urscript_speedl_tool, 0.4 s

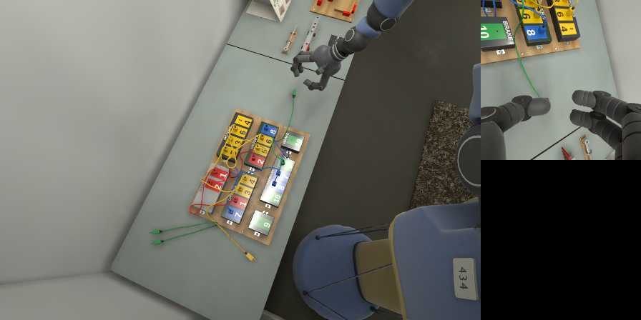R 187 954 651, -52 85 7, -64 -44 63, 27, tips 0 -26 159, 15 25 160, -15 24 160. Base. Camera 2005, -5 95 32, 100 5 0

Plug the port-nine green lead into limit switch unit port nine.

speedl(in_tool([-0.019, -0.004, 0.036, 0.02, -0.52, -0.49]), a=5)
rq_move(209)
set_thumb([0.000, 0.000, 0.000])
set_index([0.000, 0.000, 0.000])
set_middle([0.000, 0.000, 0.000])
set_base([0.000, 0.000, 0.000])
